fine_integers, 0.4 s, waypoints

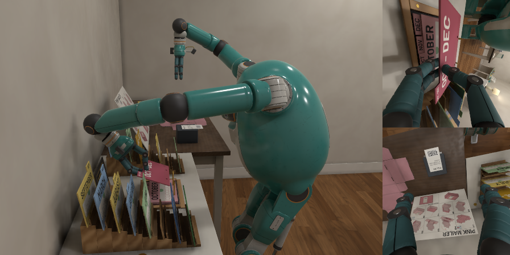R 387 -343 367, 1 0 -100, 0 100 0, 126, tips 0 -75 146, 12 74 147, -12 74 147. L 471 241 110, -70 -10 -70, -70 -9 71, 0, tips 0 -1 142, 12 -14 150, -12 -13 149. Base. Camera 285 1313 576, 2 -96 -28, -100 -3 1
38671,-34306,36723,-26,31357,-47,12610,0,-7490,14558,1151,7364,14673,-1151,7365,14673,47115,24050,11042,18544,-16182,-6730,0,0,-68,14176,1151,-1359,14958,-1152,-1345,14892,0,0,0

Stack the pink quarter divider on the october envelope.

38552,-34299,36723,-1,31409,8,12610,0,-7487,14559,1152,7360,14675,-1152,7360,14675,44900,24591,11642,18445,-15866,-6560,0,0,-721,13893,1152,119,14370,-1152,114,14343,-35,15,0
